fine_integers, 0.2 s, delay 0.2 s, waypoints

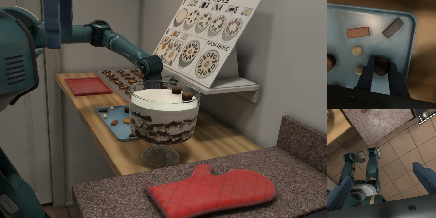R 280 -281 394, 0 1 -100, 0 -100 -1, 110. L 506 205 29, 14 3 -99, 21 -98 0, 25. Camera 391 -877 487, 12 93 -35, 99 -10 7
27998,-28095,39433,-31346,-15,11,11000,50615,20521,2859,-31046,-3379,-2217,2528

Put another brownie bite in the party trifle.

28004,-27985,39443,-31414,138,3,11000,48391,19289,13403,-31044,-3391,-2208,2425
